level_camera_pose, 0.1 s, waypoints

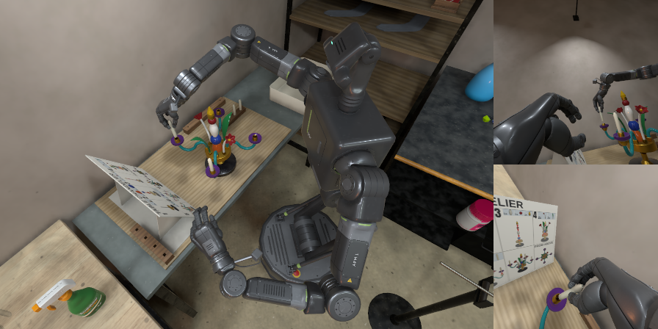R -335 747 757, -1 100 -3, -98 -1 18, 4, tips 15 38 124, 24 56 125, 5 58 125, -10 43 56, -21 39 53. L -158 761 371, -23 38 89, 50 84 -23, 26, tips 15 -26 124, 24 -67 125, 7 -68 125, -10 -40 66, -21 -39 60. Base. Camera 1876, -4 80 59, 100 4 0
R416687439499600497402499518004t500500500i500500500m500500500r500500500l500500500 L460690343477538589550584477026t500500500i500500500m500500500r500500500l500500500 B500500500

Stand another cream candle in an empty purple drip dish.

R417690439497600501402497518000t502518493i498490496m500492496l501500500 L460690342
